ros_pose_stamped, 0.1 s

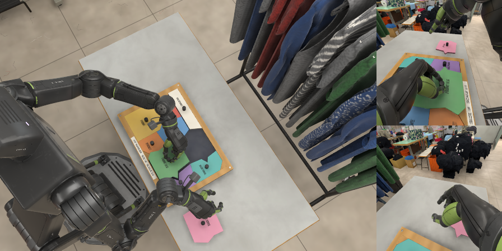R 372 -450 119, 63 -10 -77, -16 -99 -1, 17, tips 15 24 124, 15 69 125, 6 43 74, -10 40 66, -21 39 59. L 352 -210 53, -59 -14 -80, -23 97 0, 5, tips 15 -32 125, 16 -58 126, 6 -45 65, -10 -42 58, -22 -41 53. Base. Camera 212 -477 1336, 21 24 -95, 74 -67 0
right_pose: {position: {x: 0.3722, y: -0.4503, z: 0.1185}, orientation: {x: 0.937, y: -0.077, z: 0.339, w: 0.024}}
right_gripper: {position: 0.0173}
right_thumb: {thumb_x: 0.0151, thumb_y: 0.0241, thumb_z: 0.1242}
right_index: {index_x: 0.0153, index_y: 0.0695, index_z: 0.1253}
right_middle: {middle_x: 0.0063, middle_y: 0.0433, middle_z: 0.0742}
right_ring: {ring_x: -0.0102, ring_y: 0.0403, ring_z: 0.0656}
right_little: {little_x: -0.0212, little_y: 0.0395, little_z: 0.0592}
left_pose: {position: {x: 0.3518, y: -0.2099, z: 0.0533}, orientation: {x: 0.110, y: -0.942, z: 0.035, w: 0.316}}
left_gripper: {position: 0.0048}
left_thumb: {thumb_x: 0.0151, thumb_y: -0.0316, thumb_z: 0.1248}
left_index: {index_x: 0.0157, index_y: -0.0581, index_z: 0.1260}
left_middle: {middle_x: 0.0064, middle_y: -0.0447, middle_z: 0.0651}
left_ring: {ring_x: -0.0103, ring_y: -0.0419, ring_z: 0.0584}
left_little: {little_x: -0.0216, little_y: -0.0413, little_z: 0.0528}
base: {forward: 0.0000, left: 0.0000, turn_left: 0.000}

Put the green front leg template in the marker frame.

right_pose: {position: {x: 0.3722, y: -0.4501, z: 0.1187}, orientation: {x: 0.937, y: -0.077, z: 0.339, w: 0.025}}
right_gripper: {position: 0.0169}
right_thumb: {thumb_x: 0.0152, thumb_y: 0.0240, thumb_z: 0.1242}
right_index: {index_x: 0.0152, index_y: 0.0697, index_z: 0.1253}
right_middle: {middle_x: 0.0062, middle_y: 0.0429, middle_z: 0.0738}
right_ring: {ring_x: -0.0103, ring_y: 0.0405, ring_z: 0.0653}
right_little: {little_x: -0.0209, little_y: 0.0395, little_z: 0.0593}
left_pose: {position: {x: 0.3514, y: -0.2108, z: 0.0540}, orientation: {x: 0.110, y: -0.942, z: 0.035, w: 0.316}}
left_gripper: {position: 0.0000}
left_thumb: {thumb_x: 0.0167, thumb_y: -0.0393, thumb_z: 0.1229}
left_index: {index_x: 0.0168, index_y: -0.0500, index_z: 0.1234}
left_middle: {middle_x: 0.0063, middle_y: -0.0446, middle_z: 0.0649}
left_ring: {ring_x: -0.0105, ring_y: -0.0421, ring_z: 0.0583}
left_little: {little_x: -0.0212, little_y: -0.0413, little_z: 0.0527}
base: {forward: 0.0000, left: -0.0002, turn_left: 0.000}
